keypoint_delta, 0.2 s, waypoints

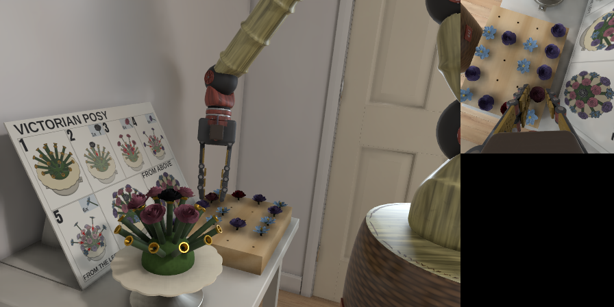R -22 321 857, -1 97 -26, -100 -1 1, 35. Base. Camera 390, 2 25 97, 100 -7 0

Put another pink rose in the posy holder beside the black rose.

R500476500495501500504501500 B500500500
